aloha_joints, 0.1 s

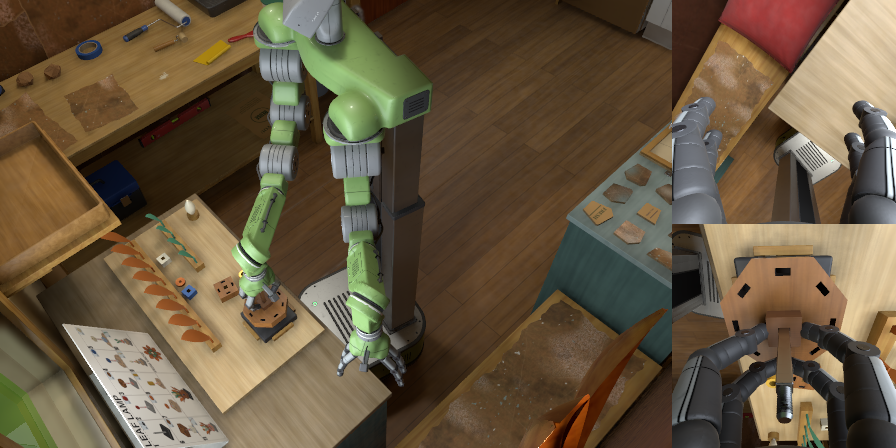R joints -53 6 61 31 40 -128 83, 387 169 121, 3 -12 -99, 97 25 0, 27, tips 18 -21 147, 18 22 147, -18 7 142, -18 -7 142. L joints 65 -40 81 75 132 132 -154, 237 535 189, 8 18 -98, 77 -64 -5, 126, tips 18 74 147, 18 -74 147, -18 -74 147, -18 74 147. Torso joints 828. Base. Camera 502 1040 1540, -23 -56 -80, -88 46 -6
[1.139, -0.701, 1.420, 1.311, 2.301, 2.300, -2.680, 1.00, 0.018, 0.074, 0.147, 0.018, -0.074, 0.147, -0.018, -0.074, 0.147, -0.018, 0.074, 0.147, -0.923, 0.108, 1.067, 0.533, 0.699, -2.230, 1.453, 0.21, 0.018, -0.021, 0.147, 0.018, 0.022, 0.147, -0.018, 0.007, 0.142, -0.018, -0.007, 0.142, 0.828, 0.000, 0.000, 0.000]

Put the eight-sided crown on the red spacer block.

[1.139, -0.701, 1.419, 1.311, 2.301, 2.300, -2.680, 1.00, 0.018, 0.074, 0.147, 0.018, -0.074, 0.147, -0.018, -0.074, 0.147, -0.018, 0.074, 0.147, -0.923, 0.107, 1.057, 0.539, 0.689, -2.212, 1.442, 0.09, 0.018, -0.010, 0.143, 0.018, 0.006, 0.142, -0.018, 0.007, 0.143, -0.018, -0.008, 0.142, 0.828, 0.000, 0.000, 0.000]
